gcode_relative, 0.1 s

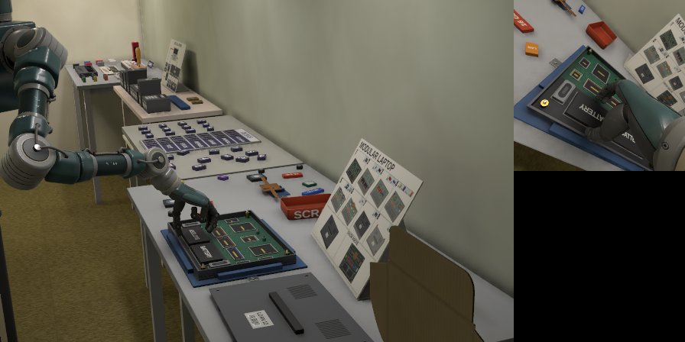R 281 -433 43, 0 0 -100, 88 -48 0, 62, tips 17 6 124, 24 83 125, 6 83 125, -10 43 56, -22 42 51. Base. Camera -902 -1751 704, 71 65 -28, 67 -74 -4

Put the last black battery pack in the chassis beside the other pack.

G91 G1 X7.5 Y-5.0 Z1.8 A-0.7 B-1.4 C-0.5 S66.0
